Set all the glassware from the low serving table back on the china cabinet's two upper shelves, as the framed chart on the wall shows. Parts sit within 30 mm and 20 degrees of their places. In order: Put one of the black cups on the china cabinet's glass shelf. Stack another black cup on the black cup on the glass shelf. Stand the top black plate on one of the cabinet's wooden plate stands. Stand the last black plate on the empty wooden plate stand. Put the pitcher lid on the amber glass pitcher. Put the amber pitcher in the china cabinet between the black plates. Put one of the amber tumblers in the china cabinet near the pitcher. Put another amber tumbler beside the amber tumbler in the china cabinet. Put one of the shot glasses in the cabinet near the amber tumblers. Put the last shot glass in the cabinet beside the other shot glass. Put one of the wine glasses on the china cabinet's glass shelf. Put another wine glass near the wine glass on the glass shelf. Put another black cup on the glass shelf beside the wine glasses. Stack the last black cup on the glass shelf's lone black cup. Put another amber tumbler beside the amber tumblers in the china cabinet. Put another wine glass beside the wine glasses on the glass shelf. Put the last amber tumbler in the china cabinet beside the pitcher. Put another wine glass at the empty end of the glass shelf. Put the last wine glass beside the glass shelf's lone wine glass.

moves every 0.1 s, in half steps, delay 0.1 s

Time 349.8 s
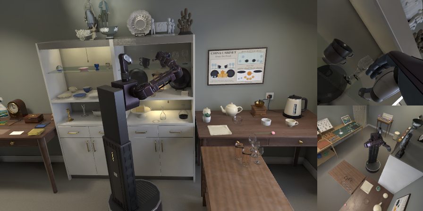C520 R522579765536572559516432572028t512519605i517560605m503560605r490560602l477562592e534588666

B532445461
B534442459
B534441458
B534439458
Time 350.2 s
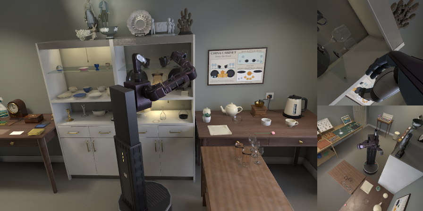C520 R558579745542572555524432570028t512519605i517560605m503560605r490560602l477562592e558588646

B533441459
B532444461
B530448464
B527453467
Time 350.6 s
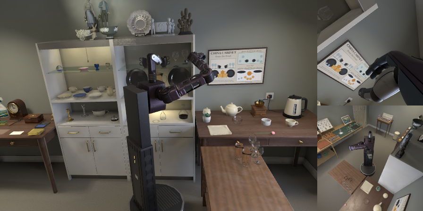C520 R594579719548572550533432566028t512519605i517560605m503560605r490560602l477562592e582588621

B524459471
B520467476
B516475482
B510483489
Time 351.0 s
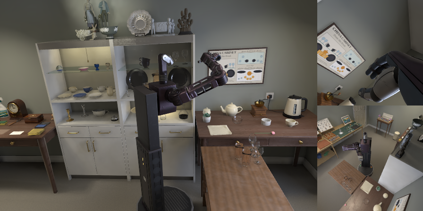C520 R618579698553572545538432563028t512519605i517560605m503560605r490560602l477562592e598588602

B505492495
hold
hold
hold
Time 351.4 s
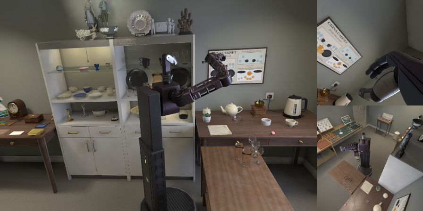C520 R623579693554572544540432562028t512519605i517560605m503560605r490560602l477562592e601588597

hold
hold
hold
hold
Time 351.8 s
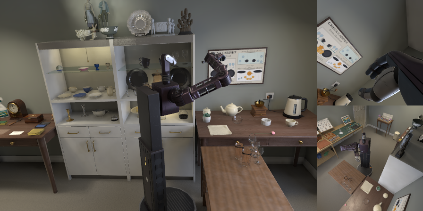C520 R623579693554572544540432562028t512519605i517560605m503560605r490560602l477562592e601588597

hold
hold
hold
R507520488502506504500t500498500i500502500m500502500r500502500l499502500
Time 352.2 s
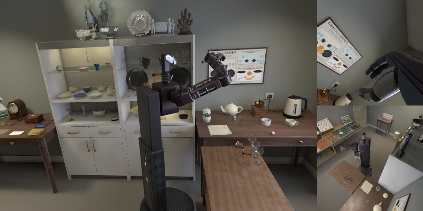C520 R623579693554572544540432562028t512519605i517560605m503560605r490560602l477562592e601588597

R518544473506510510500t500494500i500506500m500505500r500506500l499506500
R533574457511518516500t500493500i500507500m500506500r500507500l500506500
R544592445514522520500t500495500i500504500r500504500
R551608437516526524500t500493500i500507500m500507500r500507500l500506500e508568442
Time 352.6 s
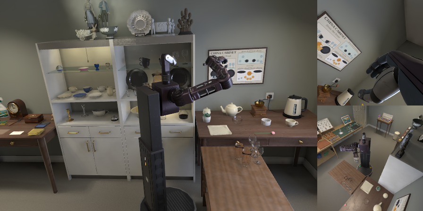C520 R627587688552573544547433557037t512515605i518564605m503564605r490565602l477566592e603594592

R556612433515526525500t500496500i500504500m500505500r500504500
R559614435515526525500t500491500i500509500m500509500r500509500l500507500
R561614436515526523500t500495500i500504500m500504500r500504500l500503500
R556616436515524523500t500490500i500509500m500509500r500509500l501505499
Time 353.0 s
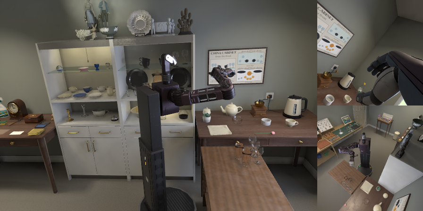C520 R638609675547577543567437539050t512508605i518571605m503571605r490571602l477573592e604608581

R552618431515524523500t500494500i500505500m500505500r500505500l500505498e481562445
R543618428513524522500t500491500i500509500m500509500r500509500l500509496e475550444
R535616425513524522500m500506500
R525618422513524522500t501492499i500505500m500509500r500508500
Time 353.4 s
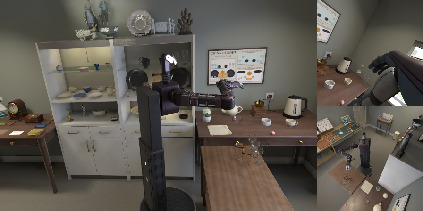C520 R649633661542579544581445520068t512499605i518580606m503579605r490580602l477579590e601621570

R518618418513524522500t501494499i500506499m500507500r500507500l499506497
R508620416513524522500t500494498i500506498m500506499r500506499
R501618415515524523500i500505498m500504499r500504499l500504498
R493616413515524523500t500497499l500504498e457522451
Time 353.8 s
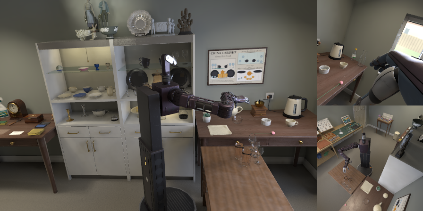C520 R653657645537581545590457502081t513491604i518588605m503589605r490589602l477585588e594630560

R489616412515526523500i500502499r500502499l500504498e460516458
R487616411516526524500m500501500e463514464
R492616412515528525500
R498618413515528525500
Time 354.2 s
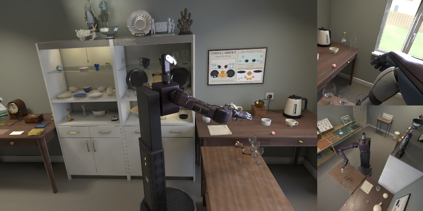C520 R652680627533582548595473482081t513488603i518591603m503591605r490592601l477589585e586634552

R505618417515526525500
R510622432515524523500
R514624448512520519500
R513622478508514514500e513556538
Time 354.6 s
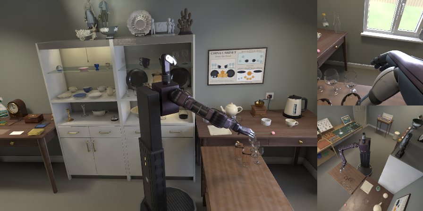C520 R653704610527581552593492463081t513488603i518591603m503591605r490592601l477589585e582640550

R513614498505510508500e515562549
R511590513
R507562516
R505530512
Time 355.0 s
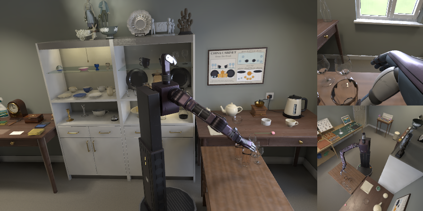C520 R655727608526580553590500456081t513488603i518591603m503591605r490592601l477589585e584651558

hold
R498498503
hold
R499498502
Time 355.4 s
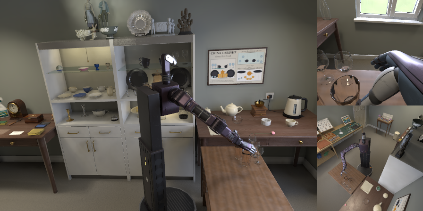C520 R656731609526581553590500456081t513488603i518591603m503591605r490592601l477589585e585655561

hold
R500502504
R507518516503500499500
R513538529505500499500e497548537
R519554539506500497500e489570554
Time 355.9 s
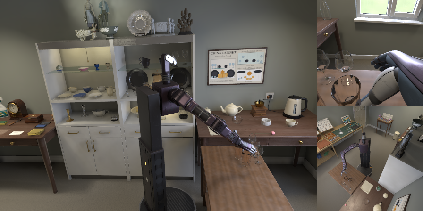C520 R657732610526580554590500456081t513488603i518591603m503591605r490592601l477589585e585656562

R521560543506500497500e484578567
R518556541505500496500e485570572
R514548536t500506502i500496502m500494501r500496501l500496502
R511540529501502498500
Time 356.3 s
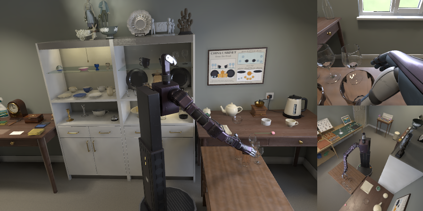C520 R661743618527577557590500457081t513488603i518591603m503591605r490592601l477589585e583670574

R510532527
R504520516t500505501i500496501m500495500r500493501l499500500
Rt500501500i500499500
Ri500501500m500496500l500501500
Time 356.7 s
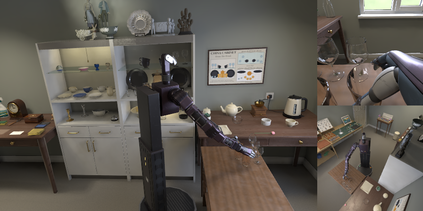C520 R663750623528577558590500456081t513492604i518588605m503585606r490587602l477586587e582676586

Rt499499500m500495500r500496500l500505497
Rr500496500
Ri500501500m500495500r500496500
Rt500504501m500501500r500499500l500499501
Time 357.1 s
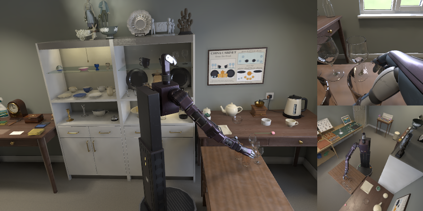C520 R663750623528577558590500456081t513491604i518590604m503580605r490580602l477589585e582676586

Rt500518503i499493502m500497500l500498501
Rt501531503i499485504m500493500
Rt501539500i499480504m500489499
Rt502535500i499480504m500489499l500502499
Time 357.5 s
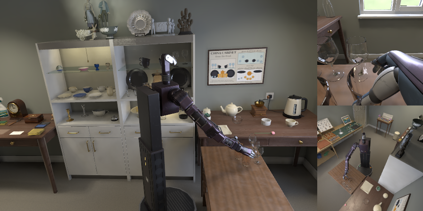C520 R663750623528577557590500456073t512498605i518589604m503579606r490579602l477586586e582676586

Rt502532499i499479504
Rm501489499
Ri498481504l500499501
hold
R499484502
R501458503
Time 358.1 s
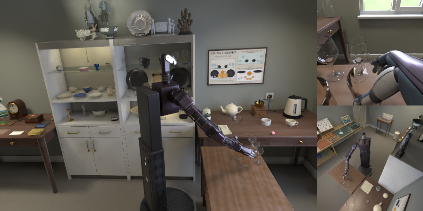C520 R663750623529577557590500456070t512500605i518588605m503578606r490579602l477587586e582676586

R502422501i499480503m500489499
R498396499
R497376501
R497370501
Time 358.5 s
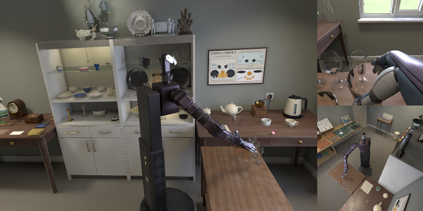C520 R663734623529577557590500455070t512500605i518587605m503578606r490579602l477587586e585668575

R495368504502496501500
R492368509502494501500e513420450
R480372530500488500500
R460380556500476500500
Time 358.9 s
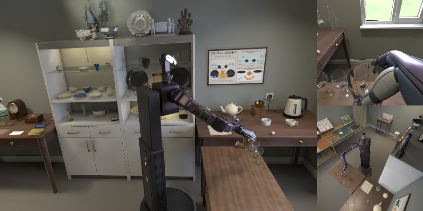C520 R662709624527577558590500457070t512500605i518587605m503577606r490579602l477587586e588653563

R443390580500464500500
R438398593500458500500
R438400601501456498500
R438402605503456499500e527462518
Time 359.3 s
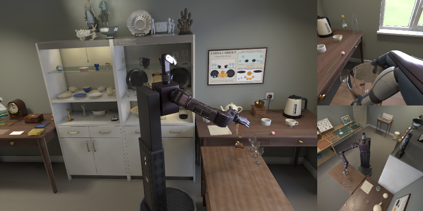C520 R651689640513577562598501479070t512500605i518587605m503577606r490579602l477587586e589643559

R438402605503456499500
R436402604500456500500
R434402600500456500500
R427400596501458498500
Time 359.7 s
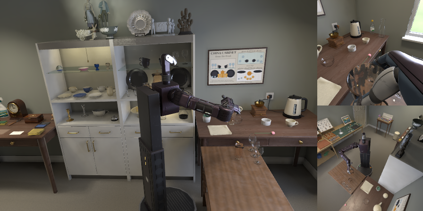C520 R638670660494577564600501508070t512500605i518587605m503577606r490579602l477587586e595636564

R422406589503460499500e531460546
R420416576502464501500
R428430560500470500500
R442448543500478500500
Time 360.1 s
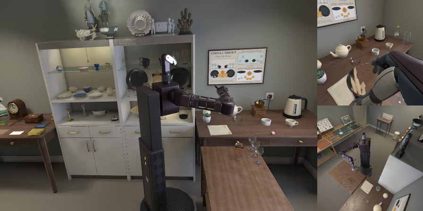C520 R623653676477576560594501534070t512500605i518587605m503577606r490579602l477587586e602629574

R463468527500488500500
R483484513500494500500i498481503m502490499
hold
hold
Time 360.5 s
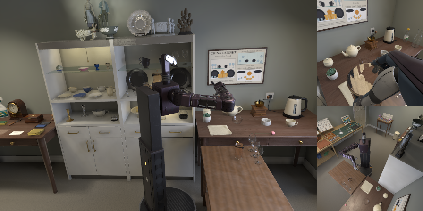C520 R617647681473577558591501542070t512500605i518587605m503577606r490579602l477587586e604626579

hold
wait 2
R497500501
hold
hold
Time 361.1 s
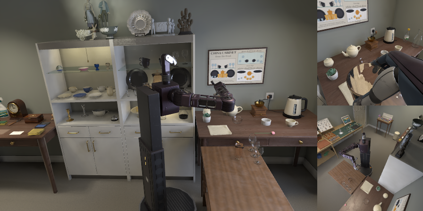C520 R617648681473577558591501542070t513500605i518587605m503577606r490579602l477587586e604626579

hold
B499503503
B496510513
B491521528
R492496509 B485531543
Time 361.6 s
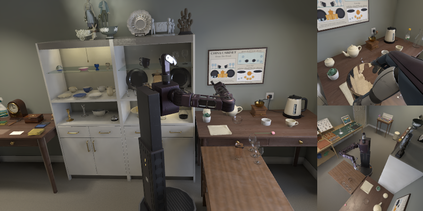C520 R616648683472576558590501543070t513500605i518587605m503577606r490579602l477587586e603626581

B481540555
B477547564
B475552571
B474553574
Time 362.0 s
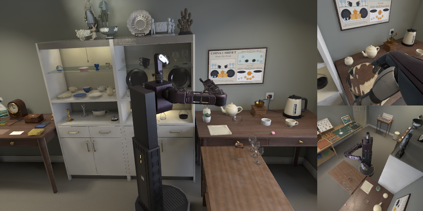C520 R592647713463577553583501556070t513500605i518587605m503577606r490579602l477587586e597626610

B474553573
B474551570
B477546563
B481539554
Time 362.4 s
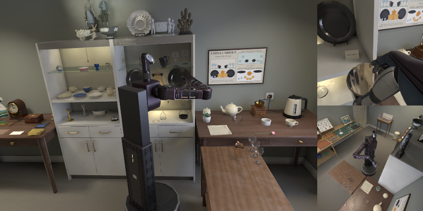C520 R553648746453577543569501573070t513500605i518587605m504577606r490579602l477587586e580626646

B486530541
B491519527
B496509512
R506500494502500501500
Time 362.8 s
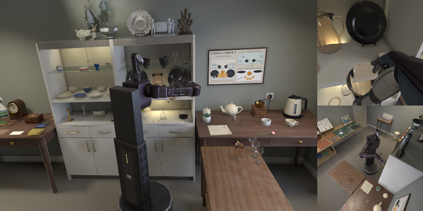C520 R526647761448577537559501581070t513500605i518587605m504577606r490579602l477587586e566626665

R505500496
hold
hold
hold
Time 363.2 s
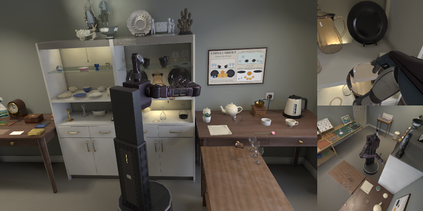C520 R527648761447576538558501581070t513500605i518587605m504577606r490579602l477587586e566626666

hold
hold
hold
R475498504503490499500
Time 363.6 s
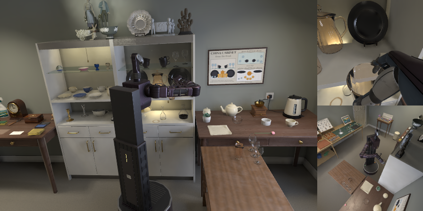C520 R527648761447576537558501581070t513500605i518587605m504577606r490579602l477587586e566626666

R449498507505480499500
R419498511508470498500
R408498518510466499500
R424500555507474500500
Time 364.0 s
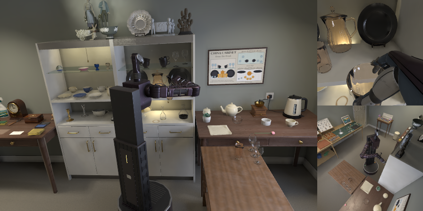C520 R518648762444576534549497587070t513500605i518587605m504577606r490579602l477587586e565627669

R451500594
R467500620t502530500i499482503m500490500e457496605
R472500623e449494602
R473500621e441492600
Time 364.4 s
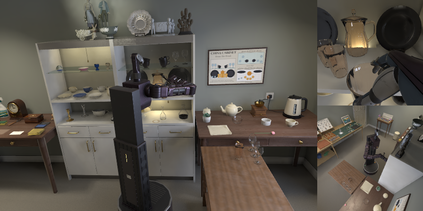C520 R507648778440575529538495592070t513500605i518587605m503577606r490579602l477587586e559629687

R474502619e433492598
R478502605
R481508587
R487516553
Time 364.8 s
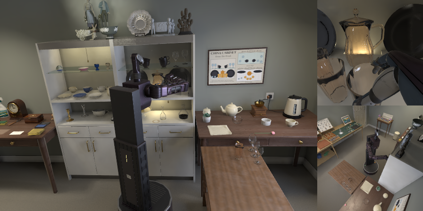C520 R502649801440575528538495593070t513499605i518587605m503577606r490579602l477587586e546627705

R494524522
R500518504
hold
Rt500531500m501491499
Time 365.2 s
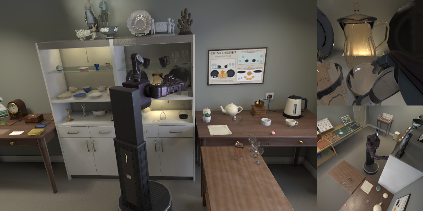C520 R500652808440575529538495592070t513499605i518587605m503577606r490579602l477587586e541629711

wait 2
Rt500516501i500491502m500496499
R498498499t500501500i500501500m499500500
Rt500498500i500502499m500502500r500502500l500502498
Rt500497500i500505498m500504500r500505500l500503498
Rt500497500i500505498m500505500r500505500l500504497
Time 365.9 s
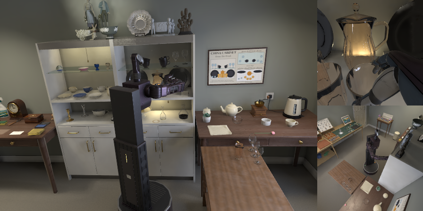C520 R501653809440575529539495592074t514496605i518588605m502578606r490580602l477587586e541629711

R499496497i500505498m500504500r500504500l500500501
R512484491i500504498l500497502
R528470484l500495503
R545458471i500498501m500505500r500504500l500498502
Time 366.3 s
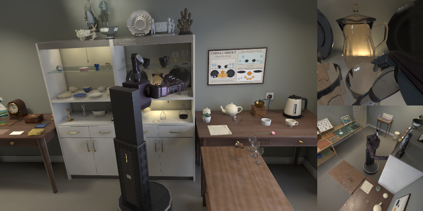C520 R502651808440575529539495592081t514493604i518591603m503583606r490585603l477589585e541629710

R553450457t499498499i500497501
R551458433m501505499l500501500e553480441
R545470408e563482421
R536484387t500498500
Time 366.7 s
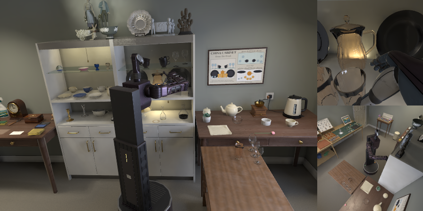C520 R512643800440575530539494592081t513492604i518588605m503587606r490589603l477586587e549625702

R527494379
R521498382
R516500398
R511500423
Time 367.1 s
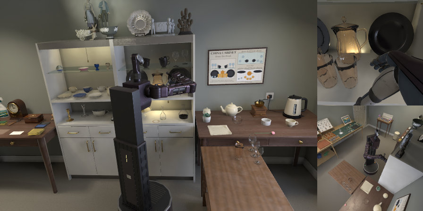C520 R518641777441575530539494592081t513490603i518588604m504589605r490589603l477587586e561625682

R505502447
R500502472
hold
R497500498
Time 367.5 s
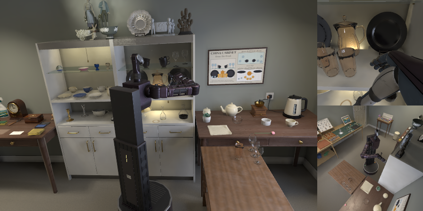C520 R521641765440575530539494592081t513490603i518588604m504589605r490589603l477587586e565625671

hold
hold
hold
B500500499
B503496493
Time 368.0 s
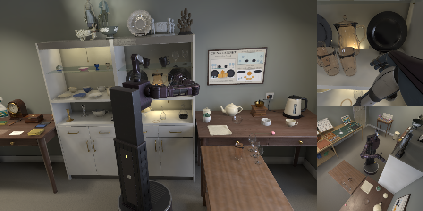C520 R521641765440575529539495592081t513490603i518588604m504589605r490589603l477587586e565625670

B507490482
B512482469
B516475456
B520469445
